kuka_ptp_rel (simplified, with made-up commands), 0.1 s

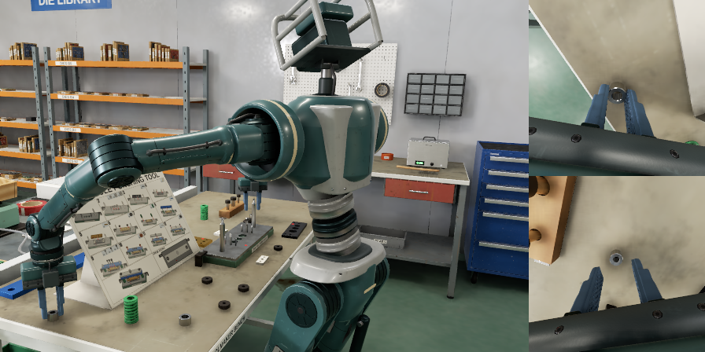R joints 86 36 -121 55 -72 62 -130, 572 -348 52, 0 0 -100, -57 -82 0, 40. L joints 83 74 -120 74 -81 55 -22, 389 554 23, -1 0 -100, -34 -94 0, 23. Torso joints 471. Base. Camera -595 982 561, 63 -75 -21, -77 -64 2

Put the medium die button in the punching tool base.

L: PTP_REL {A1 1.82, A2 1.42, A3 0.71, A4 1.61, A5 -1.20, A6 2.28, A7 0.56}
L: GRIP(0.0)
